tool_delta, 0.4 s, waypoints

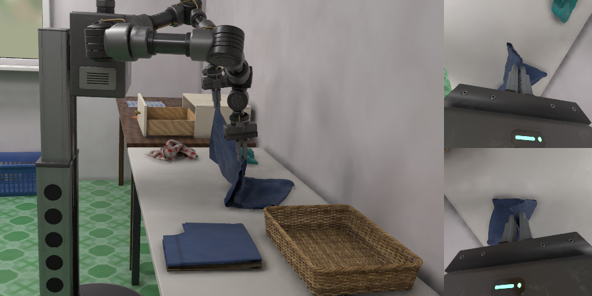R 99 465 1729, 14 99 3, -97 14 -21, 9. L 1 353 2150, 13 99 3, 96 -14 25, 3. Base. Camera 666, 1 24 97, 100 -6 0

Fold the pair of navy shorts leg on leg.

R501513510499501500497 L501479519501500500501 B500500500
